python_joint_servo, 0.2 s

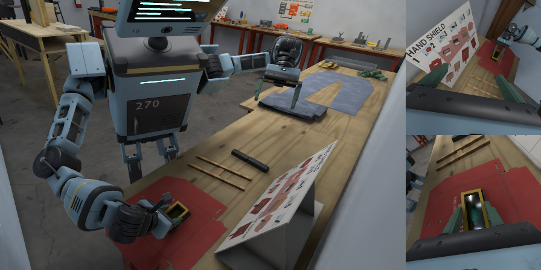R joints 77 27 -55 69 -74 90 -78, 503 -95 851, -40 69 -61, 90 41 -14, 50. L joints 161 86 -111 126 -67 62 -3, 436 294 1160, 49 -54 -68, -72 -70 3, 110. Torso joints 428. Base. Camera 991 -276 1468, -75 41 -52, 44 89 7
right.servo_j([1.340, 0.464, -0.957, 1.211, -1.288, 1.566, -1.358])
right.gripper.move(0.050)
left.servo_j([2.810, 1.492, -1.932, 2.195, -1.174, 1.074, -0.048])
left.gripper.move(0.110)
torso.move(0.428)
base.move(0.000, 0.000, 0.000)

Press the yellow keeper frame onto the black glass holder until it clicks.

right.servo_j([1.348, 0.469, -0.971, 1.236, -1.316, 1.555, -1.336])
right.gripper.move(0.040)
